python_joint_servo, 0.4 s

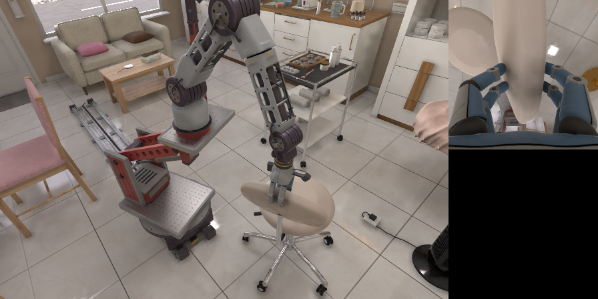R joints 16 38 117 0 25 73, 740 -138 856, 1 0 -100, 1 -100 0, 55, tips 18 -35 147, 18 36 147, -18 36 147, -18 -35 147. Torso joints 438. Base. Camera 925 -761 1594, -42 65 -63, 86 50 -7
arm.servo_j([0.287, 0.657, 2.038, 0.008, 0.441, 1.266])
arm.gripper.move(0.055)
arm.move_thumb(0.018, -0.035, 0.147)
arm.move_index(0.018, 0.036, 0.147)
arm.move_middle(-0.018, 0.036, 0.147)
arm.move_ring(-0.018, -0.035, 0.147)
torso.move(0.438)
base.move(0.000, 0.000, 0.000)

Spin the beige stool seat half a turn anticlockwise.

arm.servo_j([0.225, 0.759, 1.797, -0.003, 0.578, 1.061])
arm.gripper.move(0.040)
arm.move_thumb(0.018, -0.026, 0.145)
arm.move_index(0.018, 0.023, 0.145)
arm.move_middle(-0.018, 0.023, 0.145)
arm.move_ring(-0.018, -0.022, 0.144)
